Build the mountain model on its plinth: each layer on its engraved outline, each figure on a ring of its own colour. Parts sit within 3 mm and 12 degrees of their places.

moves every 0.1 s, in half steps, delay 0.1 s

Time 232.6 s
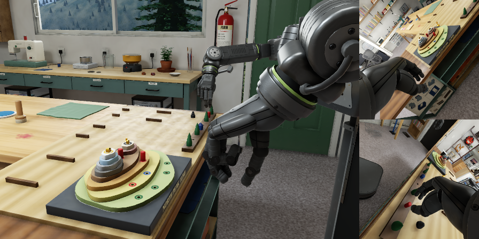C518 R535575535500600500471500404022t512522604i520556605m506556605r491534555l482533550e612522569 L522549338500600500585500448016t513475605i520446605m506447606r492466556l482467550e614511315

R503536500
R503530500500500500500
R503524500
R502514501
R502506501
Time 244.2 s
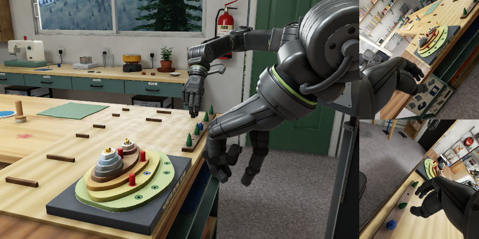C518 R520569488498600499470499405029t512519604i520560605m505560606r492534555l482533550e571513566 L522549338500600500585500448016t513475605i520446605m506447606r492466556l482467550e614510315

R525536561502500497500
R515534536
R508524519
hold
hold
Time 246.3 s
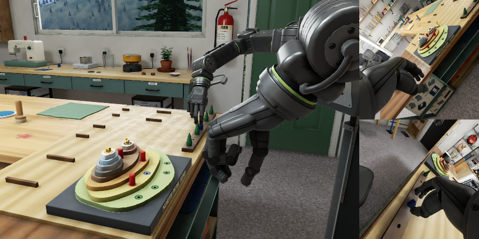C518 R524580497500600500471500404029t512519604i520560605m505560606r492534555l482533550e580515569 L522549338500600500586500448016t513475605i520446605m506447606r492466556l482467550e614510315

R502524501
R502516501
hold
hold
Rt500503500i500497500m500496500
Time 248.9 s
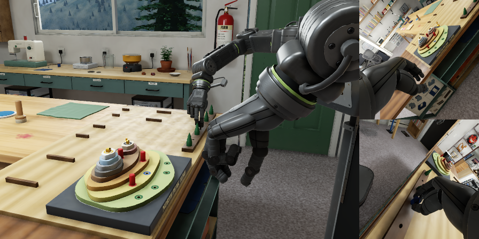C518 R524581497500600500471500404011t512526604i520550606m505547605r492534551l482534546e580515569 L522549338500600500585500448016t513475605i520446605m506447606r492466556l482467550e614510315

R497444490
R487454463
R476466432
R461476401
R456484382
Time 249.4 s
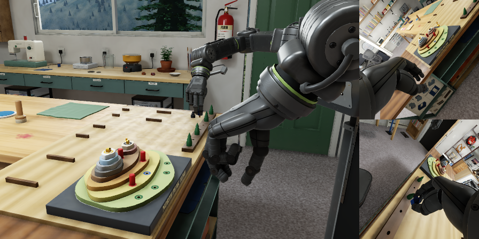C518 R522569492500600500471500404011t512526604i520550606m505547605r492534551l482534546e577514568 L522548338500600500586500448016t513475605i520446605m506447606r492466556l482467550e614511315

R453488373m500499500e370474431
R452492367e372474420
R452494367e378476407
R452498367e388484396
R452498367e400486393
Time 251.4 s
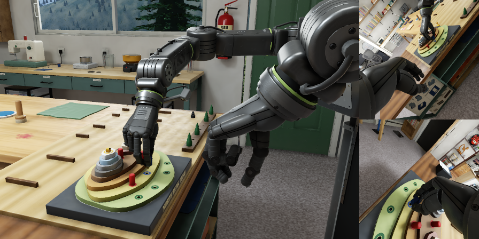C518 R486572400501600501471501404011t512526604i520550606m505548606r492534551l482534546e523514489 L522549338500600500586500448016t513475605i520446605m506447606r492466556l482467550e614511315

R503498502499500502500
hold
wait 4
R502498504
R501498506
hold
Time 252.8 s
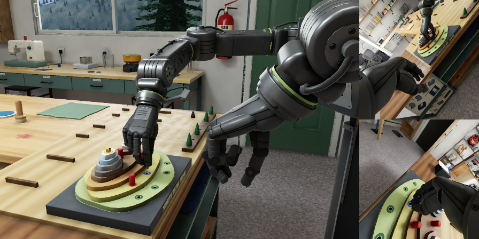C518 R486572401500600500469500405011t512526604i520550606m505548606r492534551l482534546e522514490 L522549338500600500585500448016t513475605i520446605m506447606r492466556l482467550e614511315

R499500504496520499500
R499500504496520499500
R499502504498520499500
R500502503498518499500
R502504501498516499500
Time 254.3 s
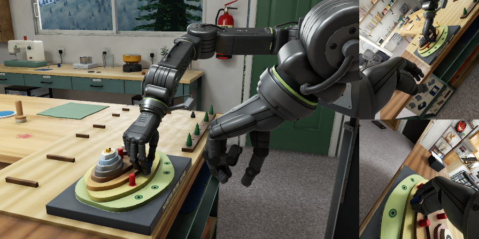C518 R486576401501600497451498413011t512526604i520550606m505547605r492534551l482534546e522512490 L522549338500600500586500448016t513475605i520446605m506447606r492466556l482467550e614511315

R500502503
R500506503t502504499i500496499
Rt501501500i500499500m500499500
R500506503t500499500i500501500m500501500
Ri499501500m500502500
Rt499498500i499502500m500503500
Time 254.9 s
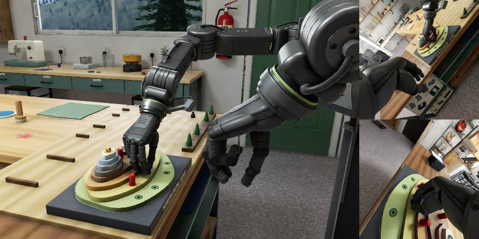C518 R486577401501600497451498413012t513525605i520551606m505547605r492534551l482534546e522512490 L522549338500600500586500448016t513475605i520446605m506447606r492466556l482467550e614511315

Rt500498500i500503500m500504501
Rt500495500i500507500m500509501r500500501l500500501
Rt500493500i500509499m500515500r500500502
R503492502t500496500i500507499
R507474508i500503499r500500502l500500501
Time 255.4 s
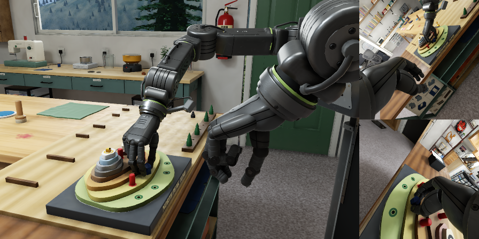C518 R485577401501600497451498413024t512520605i520557606m505555605r492534552l482534547e522513490 L522549338500600500585500448016t513475605i520446605m506447606r492466556l482467550e614511315

R508454519t500501500i500499500m500503500r500500502l500500501
R521442548500502500500i500499500m500499500l500500501
R536440579502502501500m500497500l500500501
R548452606m500496500r500500501l500500501e514450608
R556468619503502500500
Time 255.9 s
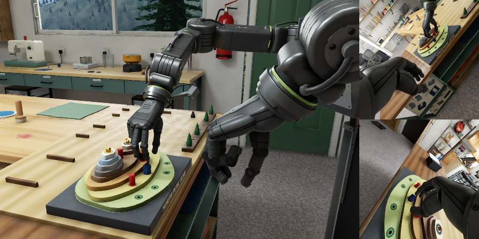C518 R488569407500600497450498414029t512519605i520559605m505562605r492534555l482534548e523507498 L522549338500600500585500448016t513475605i520446605m506447606r492466556l482467550e614511315

R560482624
R560492627502502497500
R560498627503502500500l500499501
R559502629503504500500e557500617
R558510623e564508612
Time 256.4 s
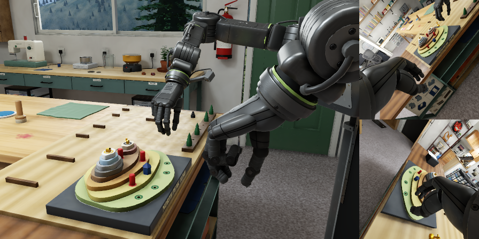C518 R500564433499600498448498414028t512519605i520559605m505559605r492534555l482534549e530501525 L522549338500600500585500448016t513475605i520446605m506447606r492466556l482467550e614511315

R556516616502502497500e568510603
R548524600l501500500
R539530581
R527534555503500500500
R518534533
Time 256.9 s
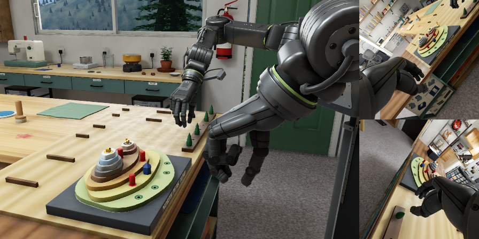C518 R510568457500600499447499415028t512519605i520559605m505559605r492534555l482533550e544504546 L522549338500600500585500448016t513475605i520446605m506447606r492466556l482467550e614511315

R508524516
hold
hold
hold
hold
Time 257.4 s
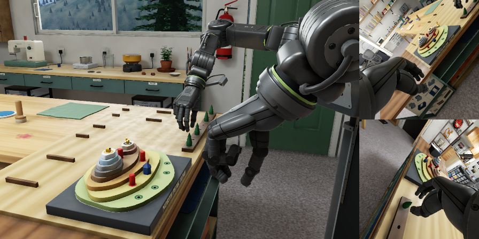C518 R512573461500600500447500415028t512519605i520559605m505559605r492534556l482533550e546507549 L522549338500600500585500448016t513475605i520446605m506447606r492466556l482467550e614511315

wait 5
R503500500
hold
hold
hold
R503520500
R504540501500502497500
R504552501
R503548500
R502540501
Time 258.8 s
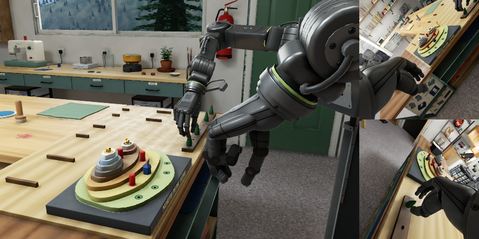C518 R513578460501600500447500415028t512519605i520559605m505559605r492534556l482533550e545509548 L522549338500600500586500448016t513475605i520446605m506447606r492466556l482467550e614511315

R502532501
hold
R502508501
hold
Rt500504500i500497500m500498500
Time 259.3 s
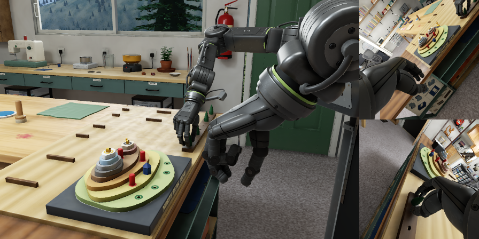C518 R513584460501600500446500416028t512519605i520559605m505559605r492534556l482533550e544512547 L522549338500600500585500448016t513475605i520446605m506447606r492466556l482467550e614511315

Rt500506500i500495500m500496500
Ri500495500m500496500
Rt500505500i500495500m500496500
Rt500505500i500495500m500496500
Rt500505500i500494500m500496500
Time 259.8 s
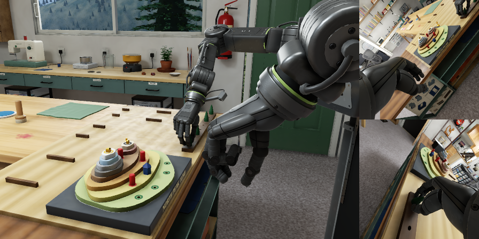C518 R513584460501600500446500416017t512525605i520554605m505555605r492534556l482533550e544512547 L522549338500600500586500448016t513475605i520446605m506447606r492466556l482467550e614511315

Rt500501500i500494500m500495500
Rt500503499i500498499m500499500
Rt501507498i499497499m500499499r500500499l500500499
Ri499499499r500500497l500500498
Rt501508498i499497499m500498499
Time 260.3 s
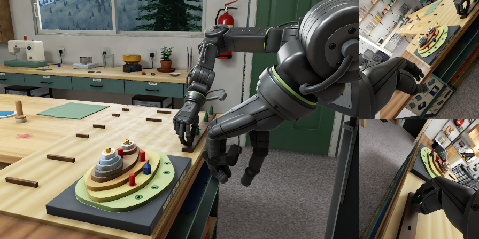C518 R513584460501600500446500416013t512526605i520551606m505552605r492534555l482533550e544512547 L522549338500600500586500448016t513475605i520446605m506447606r492466556l482467550e614511315

Rl500500498
hold
Ri500496499m500497499r500501498l500501499
hold
hold
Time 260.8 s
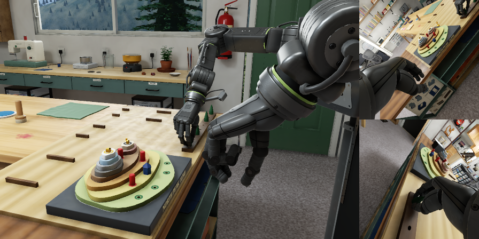C518 R513584460501600500446500416012t512527605i520551606m505552605r492534552l482534547e544512547 L522549338500600500585500448016t513475605i520446605m506447606r492466556l482467550e614511315

R502488501
R502474501
R499456494e500472500
R496444482
R486438455
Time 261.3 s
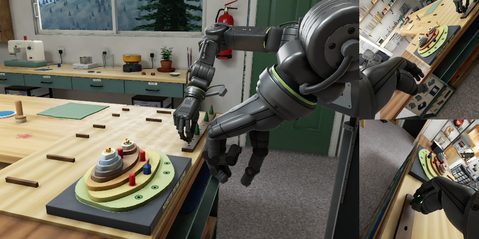C518 R512580460501600500446500416012t512527605i521551606m505552605r492535551l482534547e544510548 L522549338500600500585500448016t513475605i520446605m506447606r492466556l482467550e614511315

R475438427
R466448402
R462460387
R461474379e436480385
R459482377499500502500
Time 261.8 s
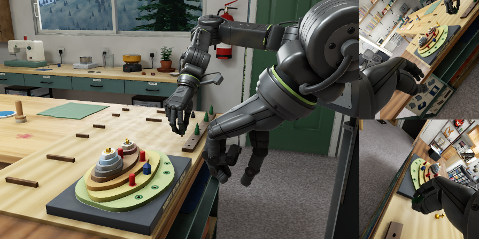C518 R506569442501600500446501416012t512527605i521551606m505552605r492535551l482534547e535504535 L522549338500600500586500448016t513475605i520446605m506447606r492466556l482467550e614511315

R457488376
R457494376
R459498377
R458500379e479514374
R456504378e488516372
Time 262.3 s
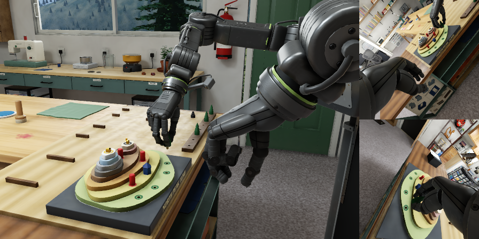C518 R497567415502600501446501416012t512527605i521551606m505552605r492535551l482534547e524503508 L522549338500600500586500448016t513475605i520446605m506447606r492466556l482467550e614511315

R456506378
R460510383
R463514393
R468520409
R473524425
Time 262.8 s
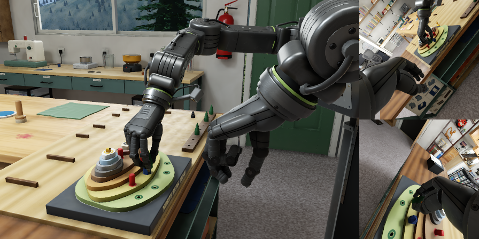C518 R488569389502600501447502415012t512527605i521551606m505552605r492535551l482534547e524508481 L522549338500600500586500448016t513475605i520446605m506447606r492466556l482467550e614511315

R481528448
R487528470
R494520488
hold
Rt501506499i499495499
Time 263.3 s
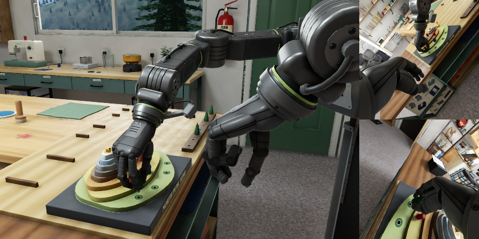C518 R484574380501600500447501415012t512527605i521551606m505552605r492535551l482534547e527516467 L522549338500600500586500448016t513475605i520446605m506447606r492466556l482467550e614511315

hold
hold
hold
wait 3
R502498504
hold
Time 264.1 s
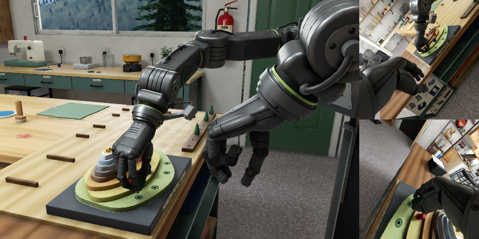C518 R484575380501600500446500416012t512527605i521550606m505552605r492535551l482534547e527516467 L522549338500600500585500448016t513475605i520446605m506447606r492466556l482467550e614511315

hold
R504502505498500499500
R504506505498500496500e502520501
R504510505e501528498
R504514505
R503514502
R503512502
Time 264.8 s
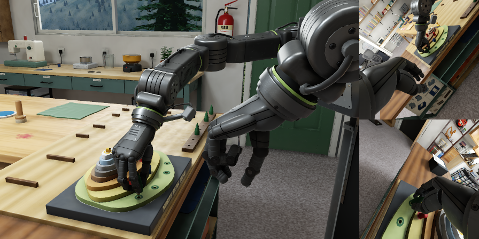C518 R484576380503600499446501416012t512527605i521550606m505552605r492535551l482534547e527519467 L522549338500600500585500448016t513475605i520446605m506447606r492466556l482467550e614511315

Re504516495
hold
hold
hold
hold
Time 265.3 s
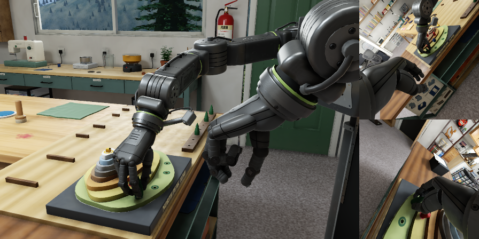C518 R484578380503600499446501416012t512527605i521550606m505552605r492535551l482534547e528522467 L522549338500600500585500448016t513475605i520446605m506447606r492466556l482467550e614511315

R503502502
R503504502t502505499i499497499m500498500
R502506504t501502500i500499500m500499500
Rt500499500i500501500m500501500
Rt499499500i500501500m500502500
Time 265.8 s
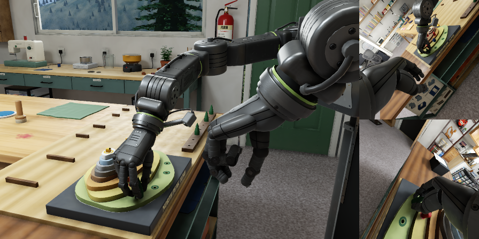C518 R484579380502600499446501416013t513526605i520551606m505552605r492535551l482534547e528522467 L522549338500600500586500448016t513475605i520446605m506447606r492466556l482467550e614511315

Rt499498500i500502500m500502500
Rt500497500i500503500m500503500
R502494501t500494500i500507500m500505500r500500501
R502474501t500496499i499505499m500504499r500500502l500500501
R503454502t500501499i499500499m500499500r500499503
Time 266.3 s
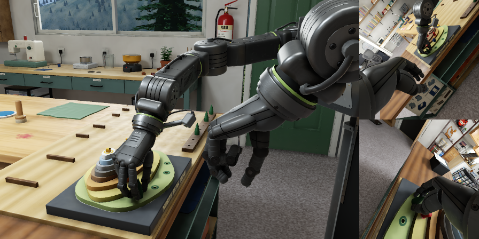C518 R484579381502600499446501416020t512523605i521555606m505556605r492535551l482534547e528522467 L522549338500600500585500448016t513475605i520446605m506447606r492466556l482467550e614511315

R503442502t500498499i499502499m500502500l500500501
R504442505t500498500i500502500r500499502l500500501
R509450524500498500500l500500501
R517462550500496500500r500500501l500500501
R530474584500494500500
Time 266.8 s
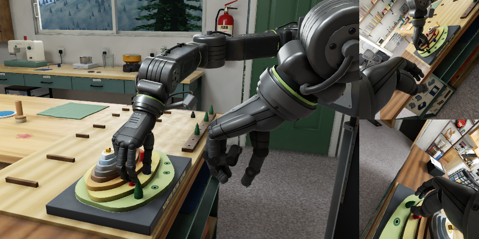C518 R485569381502600499447500415027t512520605i520559605m505559605r492534555l482534548e526517470 L522549338500600500585500448016t513475605i520446605m506447606r492466556l482467550e614511315

R539480611500492500500l501499502
R546488629500492500500
R549492636501490498500l500499501
R549496636501490498500
R549496636501490498500e519492636
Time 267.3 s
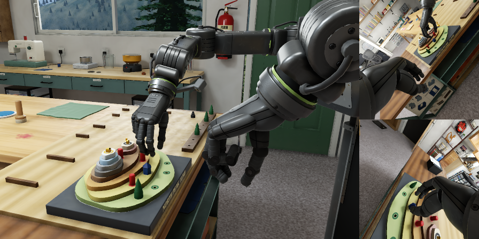C518 R492565403501600499451499413028t512519605i520559605m505559605r492534555l482533550e522514497 L522549338500600500585500448016t513475605i520446605m506447606r492466556l482467550e614511315

R550498637501490498500
R550500637501488498500
R549500639501488498500
R549500639503490500500
R550500637503490500500
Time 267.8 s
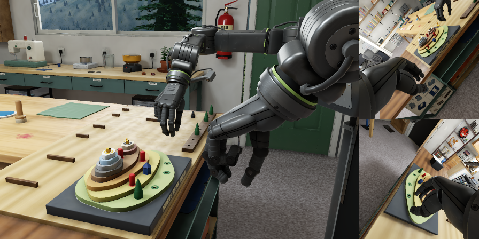C518 R502565432500600499458499409028t512519605i520559605m505559605r492534555l482533550e529513526 L522549338500600500585500448016t513475605i520446605m506447606r492466556l482467550e614511315

R549502636503490500500
R549504636502490497500e592498608
R549506636502490497500e602498601
R547510632501490498500e609502591
R546514626501490498500e610504580
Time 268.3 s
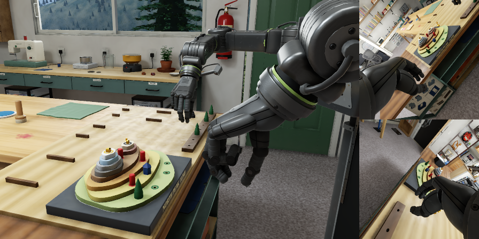C518 R512565461500600500464500407028t512519605i520559605m505559605r492534555l482533550e548513552 L522549338500600500585500448016t513475605i520446605m506447606r492466556l482467550e614511315

R540520610501490498500
R533526589501492498500
R522530564
R515530541
R509522522
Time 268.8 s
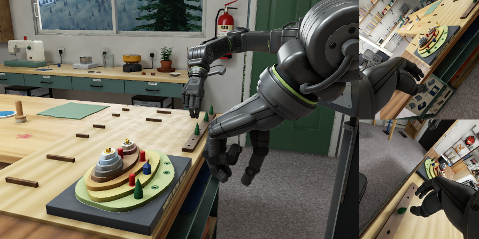C518 R519569483500600500470500405028t512519605i520559605m505559605r492534555l482533550e568514564 L522549338500600500585500448016t513475605i520446605m506447606r492466556l482467550e614511315

hold
hold
hold
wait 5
R501500498
hold
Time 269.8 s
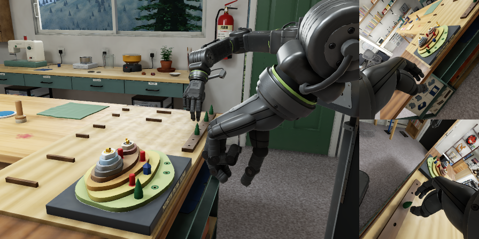C518 R520572486500600500470500405028t512519605i520559605m505559605r492534555l482533550e570514565 L522549338500600500585500448016t513475605i520446605m506447606r492466556l482467550e614511315

hold
hold
R503520500499498502500
R503540500
R503554500
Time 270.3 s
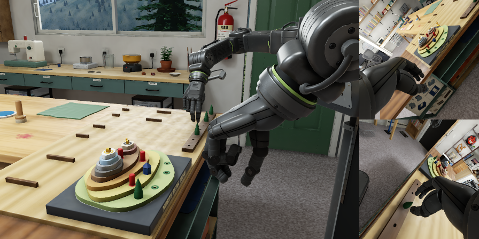C518 R520574485500600500471500404028t512519605i520559605m505559605r492534555l482533550e570515565 L522549338500600500585500448016t513475605i520446605m506447606r492466556l482467550e614511315

R503552500
R503542500
R502532501
R502518501
hold
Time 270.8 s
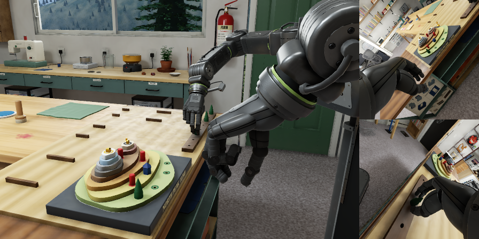C518 R520584485500600500471500404028t512519605i520559605m505559605r492534555l482533550e568517564 L522549338500600500585500448016t513475605i520446605m506447606r492466556l482467550e614511315

hold
Rt500504500i500497500m500497500
Rt500506500i500495500m500495500
Rt500506500i500495500m500495500
Rt500505500i500494500m500495500
Rt500505500i500494500m500495500
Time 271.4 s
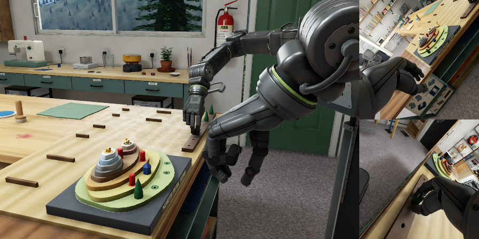C518 R520584485500600500471500404019t512524605i520555605m505555605r492534555l482533550e568517564 L522549338500600500586500448016t513475605i520446605m506447606r492466556l482467550e614511315

Rt500505500i500494500m500495500
Rt500501500i500499500m500495500
Rt501505498i499497499m500499499
Rt501507498m500499499r500500498l501500498
Rt501508498
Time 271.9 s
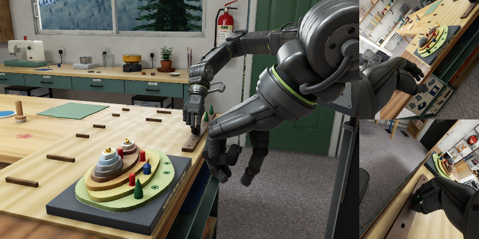C518 R520584485500600500471500404013t512525605i520551606m505551606r492534555l482533550e568517564 L522549338500600500585500448016t513475605i520446605m506447606r492466556l482467550e614511315

Ri500496499m500498499r500500497
Rt500506499l500500498
hold
hold
R502488501t501506498r500501499l500501499
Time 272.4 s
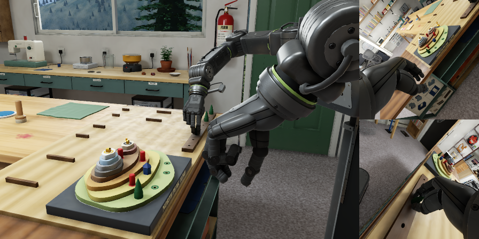C518 R520584485500600500471500404012t512526605i521551606m505551605r492534552l482533547e568517564 L522549338500600500585500448016t513475605i520446605m506447606r492466556l482467550e614511315

R501472498
R498456483
R490448463
R479452427
R469460397e403494443
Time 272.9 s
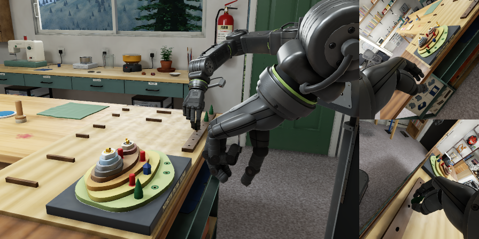C518 R520578483499600500471500404012t512526605i521551606m505551605r492535551l482534546e567516564 L522549338500600500586500448016t513475605i520446605m506447606r492466556l482467550e614511315

R463470375
R462480367
R463488365
R463492363
R463496363e408500379
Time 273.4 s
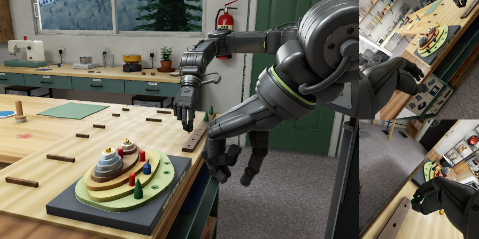C518 R512572458500600501471501404012t512526605i521551606m505551605r492535551l482534546e544515548 L522549338500600500586500448016t513475605i520446605m506447606r492466556l482467550e614511315

R461498364
R461498364
R461500364
R461500364
R461500364
